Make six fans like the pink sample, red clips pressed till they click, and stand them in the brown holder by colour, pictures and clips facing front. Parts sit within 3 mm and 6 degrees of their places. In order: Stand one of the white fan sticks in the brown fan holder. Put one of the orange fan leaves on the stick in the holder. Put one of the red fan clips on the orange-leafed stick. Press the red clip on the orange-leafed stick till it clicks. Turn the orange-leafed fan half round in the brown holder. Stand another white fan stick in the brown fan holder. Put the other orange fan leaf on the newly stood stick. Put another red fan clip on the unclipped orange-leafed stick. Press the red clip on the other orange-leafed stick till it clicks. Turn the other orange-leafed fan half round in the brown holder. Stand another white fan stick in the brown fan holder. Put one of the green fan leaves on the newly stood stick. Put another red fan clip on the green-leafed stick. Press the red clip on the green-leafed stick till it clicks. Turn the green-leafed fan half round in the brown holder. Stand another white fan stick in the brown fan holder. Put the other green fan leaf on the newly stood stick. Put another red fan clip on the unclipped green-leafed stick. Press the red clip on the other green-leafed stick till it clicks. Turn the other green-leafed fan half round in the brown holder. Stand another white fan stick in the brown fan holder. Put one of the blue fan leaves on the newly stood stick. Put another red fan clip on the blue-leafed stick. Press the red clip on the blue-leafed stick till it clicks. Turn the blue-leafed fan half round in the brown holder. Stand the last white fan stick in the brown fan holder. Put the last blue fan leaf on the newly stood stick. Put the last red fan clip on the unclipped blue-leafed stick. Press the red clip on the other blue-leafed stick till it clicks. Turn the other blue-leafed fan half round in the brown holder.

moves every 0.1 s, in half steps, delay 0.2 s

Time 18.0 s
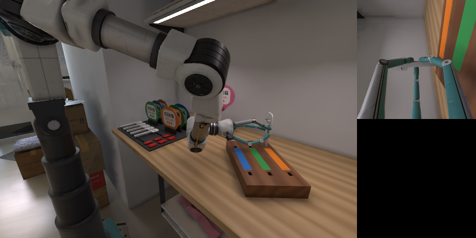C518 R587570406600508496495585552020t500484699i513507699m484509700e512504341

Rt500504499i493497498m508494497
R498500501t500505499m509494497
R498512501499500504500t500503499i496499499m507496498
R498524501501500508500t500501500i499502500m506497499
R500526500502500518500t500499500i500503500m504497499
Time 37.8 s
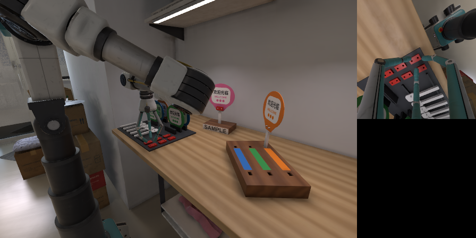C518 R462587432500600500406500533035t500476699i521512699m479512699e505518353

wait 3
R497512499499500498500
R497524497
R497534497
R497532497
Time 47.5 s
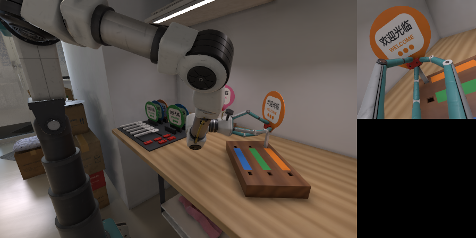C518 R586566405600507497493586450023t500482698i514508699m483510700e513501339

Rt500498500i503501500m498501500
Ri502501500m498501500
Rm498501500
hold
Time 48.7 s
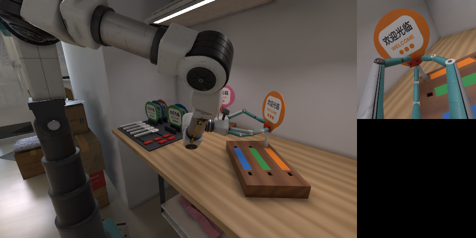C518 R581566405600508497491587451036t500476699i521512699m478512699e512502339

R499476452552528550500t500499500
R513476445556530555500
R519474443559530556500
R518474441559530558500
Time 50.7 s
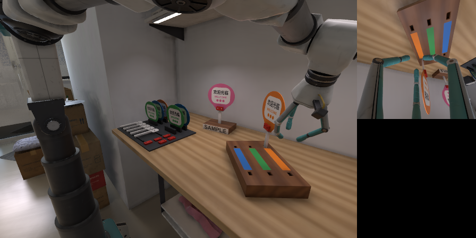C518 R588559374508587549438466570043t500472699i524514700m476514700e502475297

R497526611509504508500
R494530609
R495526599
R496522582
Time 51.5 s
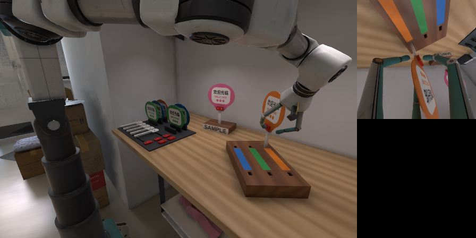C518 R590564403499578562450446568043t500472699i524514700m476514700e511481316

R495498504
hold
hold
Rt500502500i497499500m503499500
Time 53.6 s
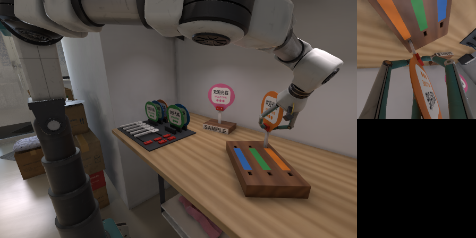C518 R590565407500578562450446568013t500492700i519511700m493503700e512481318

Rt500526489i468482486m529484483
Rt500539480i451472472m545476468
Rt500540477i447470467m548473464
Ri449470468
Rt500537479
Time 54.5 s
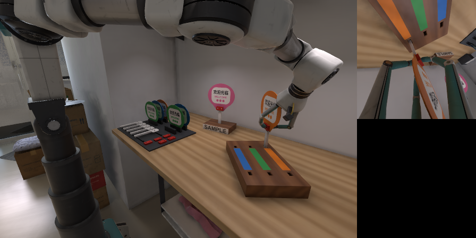C518 R590565407500578562450446568005t500497697i516511699m496502699e512481319

hold
R496496499500502500500t500528486i461476479m537479476
R494496500500504500500t500510496i486491495m514492494
R492496501500506500500t500499500i501500500m499500500
R491496499500506500500t500499500i501500500m499501500
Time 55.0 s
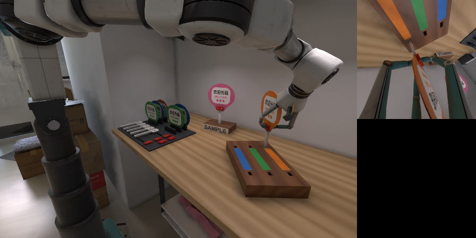C518 R590565407500578562450446568005t500497697i516511699m496502699e512481319

R491496499499506498500t500499500i501501500m499501500
R493496498499506498500t500499500i500501500m499501500
R494496500t500493500i503502500m495503500
R494494502498504501500t500484501i508504500m488507500
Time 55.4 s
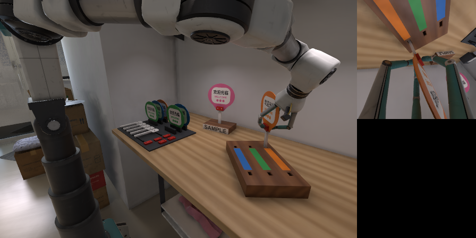C518 R590565407502578562452446569011t500494697i519512699m494504699e512480317

R495484504488502502500t500484502m488507500
R496470506475502502500t500491502i504501500
R495450510461502503500i499499500
R494438515448500502500t500502500i498498500m503498500
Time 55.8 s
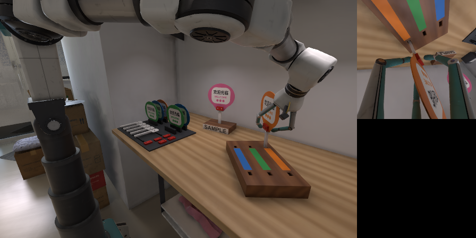C518 R590565407503580560454448572036t500478699i527516700m482510699e511480316

R497430516440500503500t500505500i493496500m504498500
R498430513437500502500t500505500i490494500m504498500
R498430513437502502500t500505500i490494500m504498500
R498434513439502501500i498499499m503498499
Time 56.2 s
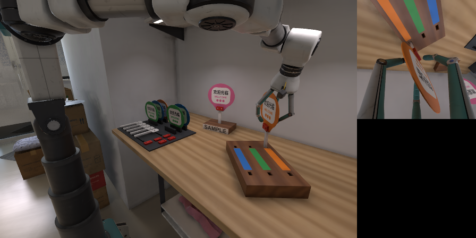C518 R589557407501593537454468583030t500481699i522513700m484509699e514475323

R497444509450502502500t500509497i492496496m512493496e516464613
R496458508462500500500t500501500i497498500m501499500
R495472504477500501500t500505498i492495498m506497498
R496484499487500500500t500498502i504502503m497502503
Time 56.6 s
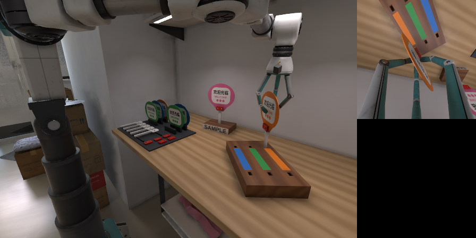C518 R589548407500600507455494589011t500489698i513508697m492505697e518468340

R496492499t500502501i499500501m501499501
Ri499500502m500500502
Rt500504500i496498500m504498500
Rt500505500i496497500m504498500
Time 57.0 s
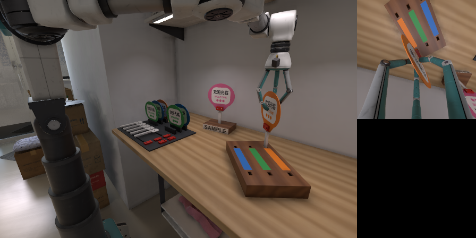C518 R589546407500600500455500589011t500489699i512507699m491505699e518466347

Ri496497500m504498500
Rt500504500i496498500m504498500
Rt500503499i496498499m503498499
Rt500510496i488493494m512493494
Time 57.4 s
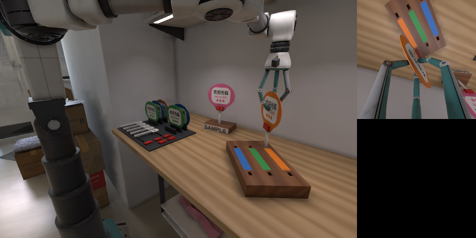C518 R589546407500600500455500589002t500493700i508505700m495503700e519466347

Rt500516493i479488490m521488489
Rt500518492i477487488m523486488
hold
Rm522487488
hold
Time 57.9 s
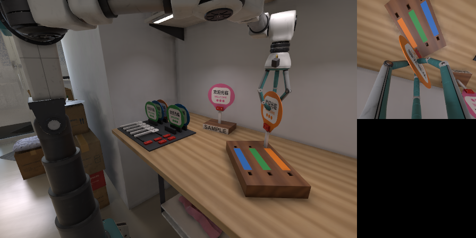C518 R589546407500600500455500589000t500496698i506504699m496503699e519466347

hold
R496478499
R496456499
R496436499
R496432499500502500500
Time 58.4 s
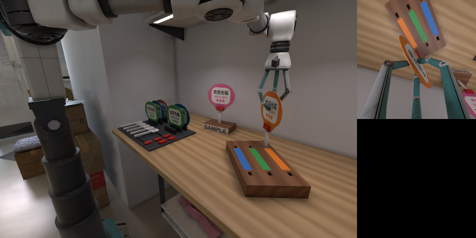C518 R589546407500600500455500589000t500496698i506504699m496503699e519466347

R496446499500514500500
R496464501500530500500
R496482499500556500500e501494510
R496490499500578500500e501496510
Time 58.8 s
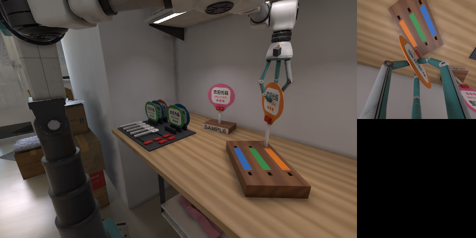C518 R589537407500600500457500590000t500496698i506504699m496503699e518462346

R495496497500602500500e501494508
R496496499500616500500
R494496500500624500500
R494496500500628500500
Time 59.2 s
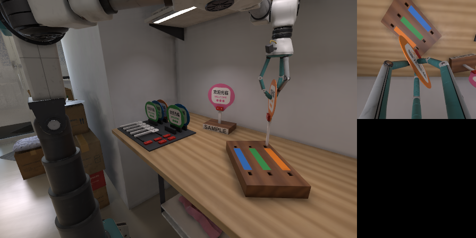C518 R589535407500600500491500600000t500496698i506504699m496503699e518461347

R493496498500628500500e499496504
R493496498500630500500
R495496497499630498500
R494496500499630498500
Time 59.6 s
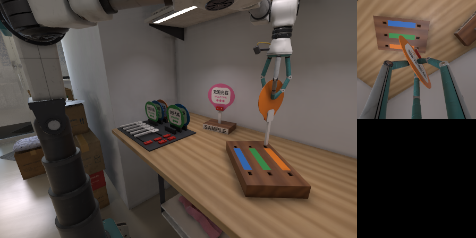C518 R589535407500600500556500583000t500496698i506504699m496503699e518461346

R494498500499630498500
R494496500502630499500e501498504
R494496500502630499500
R494496502502630499500
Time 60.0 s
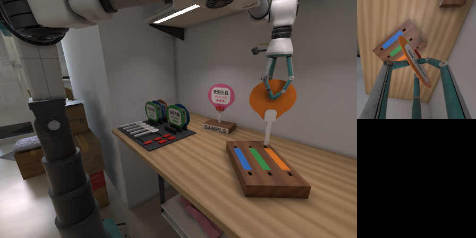C518 R589535406500600499596500527000t500496698i506504699m496503699e518460346

R494496502500628500500
R494496502500622500500e499494509
R496496501500610500500
R496496501499594498500
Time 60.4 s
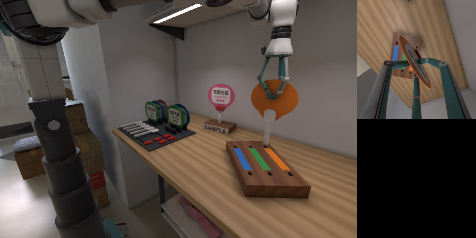C518 R589535407500600500591500458000t500496698i506504699m496503699e518460346

R496496501499572498500
R496496501500550500500
R496496501500528500500
R494496500500514500500
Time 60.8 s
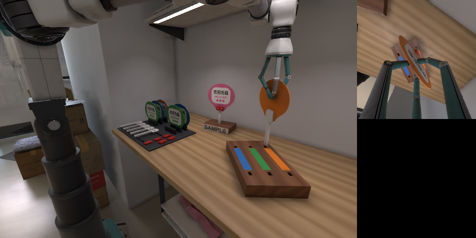C518 R589535407500600500556500417000t500496698i506504699m496503699e518458346

hold
hold
hold
hold
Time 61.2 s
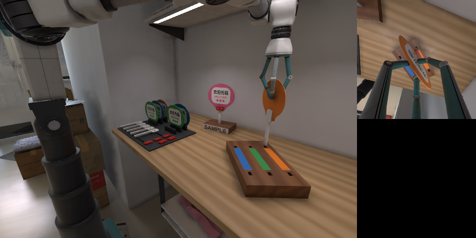C518 R589535407500600500545500411000t500496698i506504699m496503699e518458346

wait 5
R494504502499502498500
R494512506499504496500
R494520506499506496500
R495526504
R496534501499502498500
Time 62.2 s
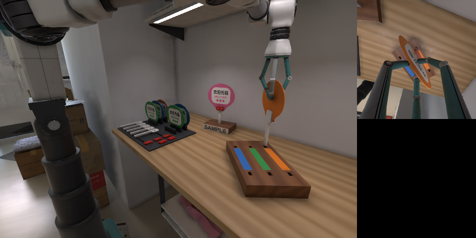C518 R588536407501600499544499410000t500496698i506504699m496503699e518459346

R496540499
R496540499
R496536499
R496522499
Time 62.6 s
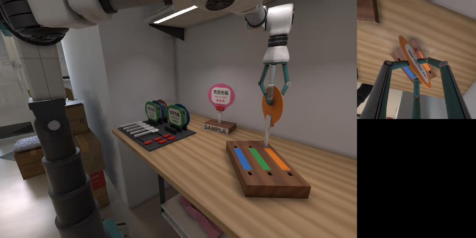C518 R588542408502600499543498410000t500496698i506504699m496503699e518461346

R496510499
hold
hold
hold
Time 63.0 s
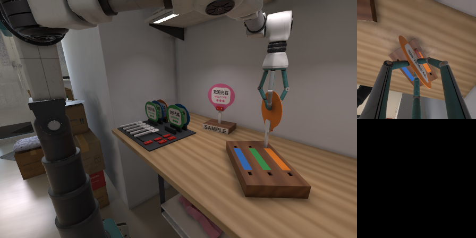C518 R588546408502600499543498410000t500496698i506504699m496503699e518463346

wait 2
R496496499500498500500t500514494i480489490m519488490
R496496499500496500500t500503497i491495495m508495495
Rt500492501i503502500m494503500
R496498501500496500500t500488502i508505501m490506501
Rt500490502i508505502
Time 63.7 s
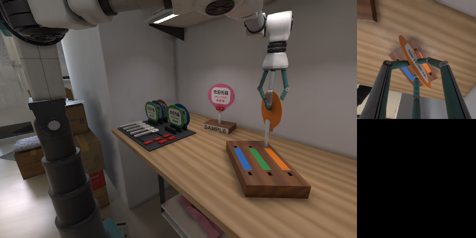C518 R588546408502600499544498410000t500494698i507504698m496502698e518463346

Ri506503501m493504501
Ri502501500m498501500
R496496499
hold
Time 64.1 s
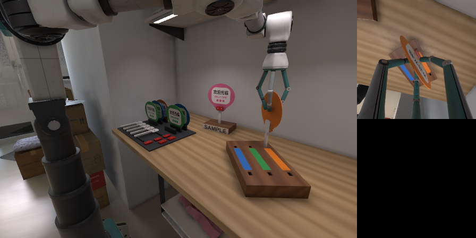C518 R588546408502600499545498411021t500484700i515508700m486508700e518463346

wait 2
R495478491t500497500i502501500m498501500
R495456485i503502500m497502500e497478491
R494432475t500497500
R493422466
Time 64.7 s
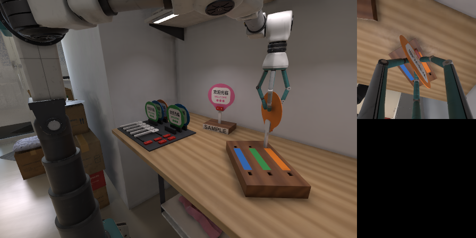C518 R588545407502600499545498411023t500482700i515509700m485509699e518463346

R492430452
R492446437t500498500i502501500m498501500
R491468417t500497500m497501500
R486484408500496500500i502501500
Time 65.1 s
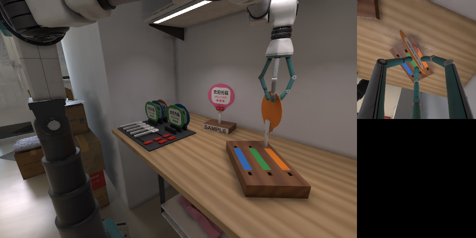C518 R588535402502600499545498411028t500480700i518510700m483510699e517458341

R472498421500484500500
R453506448500468500500
R429514484500448500500
R410520515503430501500e485510448
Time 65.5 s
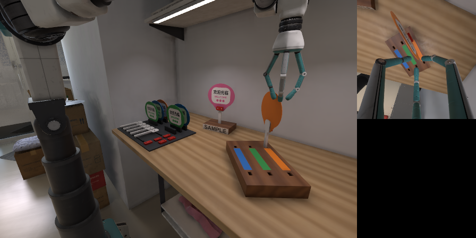C518 R586532388502600499549498413033t500477700i520511700m480511700e515458329

R399522538503418501500e486510458
R394524550503414501500e491508473
R393524559503412501500e495506485
R396526560503412501500
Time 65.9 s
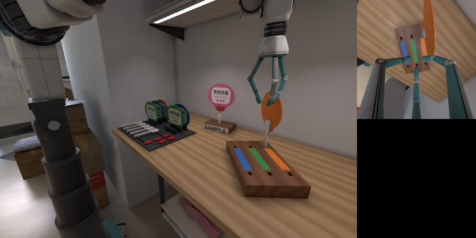C518 R573536390502600501577499436033t500477700i520511700m480511700e513460319

R396528562505410503500
R398530561505410503500
R400530561505410503500
R402528560504410501500
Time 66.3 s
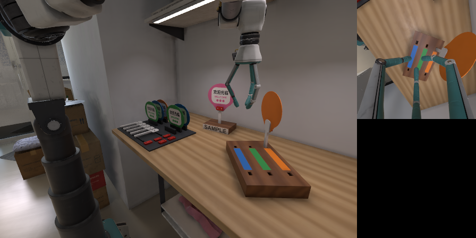C518 R557540400501600503598500479033t500477700i520511700m480511700e512461317

R404530559503410501500
R406530559503412501500e509502528
R406530561503412501500
R404530561504412501500
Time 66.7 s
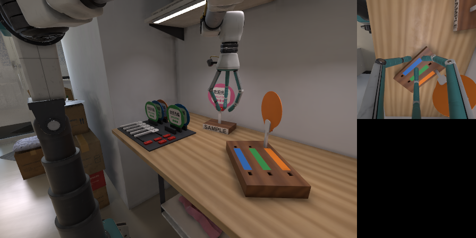C518 R542545409498600505596500528033t500477700i520511700m480511700e513463319

R404530561505410503500
R404530561505410503500
R405530563504410501500
R403528564504410501500e513508559
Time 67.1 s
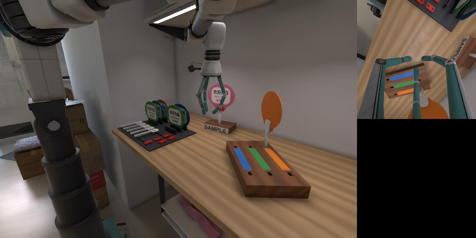C518 R527551419495600505572500569033t500477700i520511700m480511700e515463325

R401530564504412501500e513508570
R401530564503412501500
R403532564503412501500
R403530564504410501500
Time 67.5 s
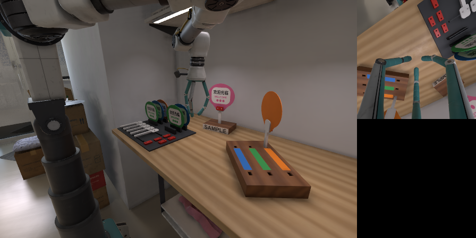C518 R512555429493600504531498595033t500477700i520511700m480511700e517464335

R403530564504410501500
R403532562504410501500e501516586
R403532564504410501500e498514589
R403534564504412501500e494514595
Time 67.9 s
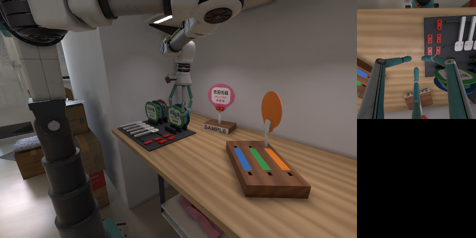C518 R498561439491600502482497598033t500477700i520511700m480511700e519467348

R403534564504412501500
R403532564504412501500
R403530562504410501500
R403530562504410501500
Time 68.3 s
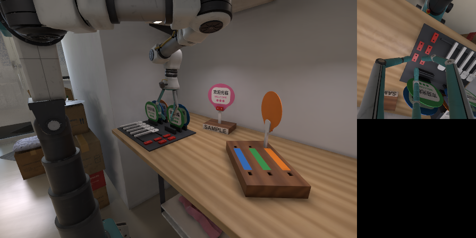C518 R483566449490600499439495579033t500477700i520511700m480511700e518469364

R403530562504410501500
R403530564504412501500e463520603
R403534564504412501500e458518602
R406538561504414501500
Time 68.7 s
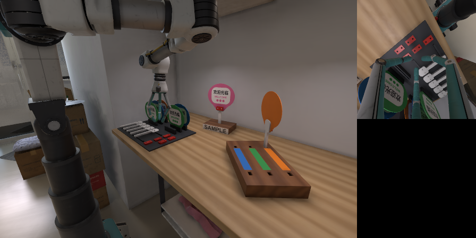C518 R468571458491600496409493540033t500477700i520511700m480511700e514473380

R416546553504424501500
R432552542504440499500
R453552528502460499500
R472544516502476499500
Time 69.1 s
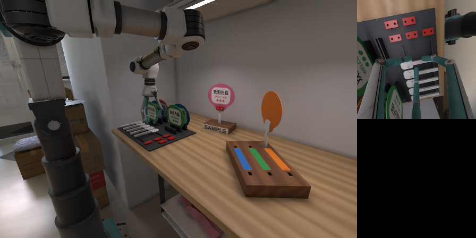C518 R454578468493600494400492496033t500477700i520511700m480511700e507476397

R485528507
R494514502
hold
hold
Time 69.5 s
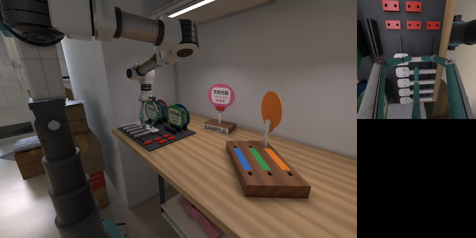C518 R450585471494600494402493482033t500477700i520511700m480511700e503481403

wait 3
R497512499
R497526499
R499536498
R499536498
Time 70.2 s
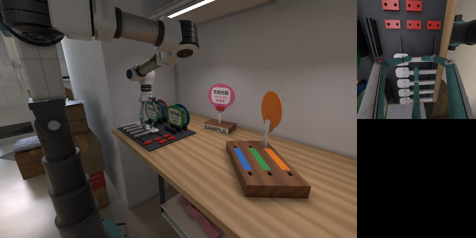C518 R450585471494600494402493482033t500477700i520511700m480511700e503482403

R497532499
R496526499
R496518499
R498508501
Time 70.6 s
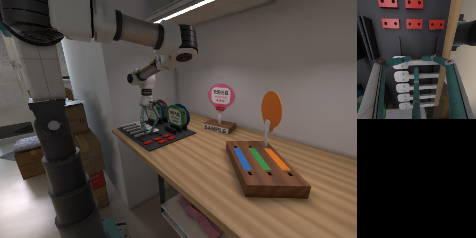C518 R450591470494600494402493482033t500477700i520511700m480511700e502485403

hold
hold
Rt500503500i497498500m503499500
Rt500506500i495497500m505498500
hold
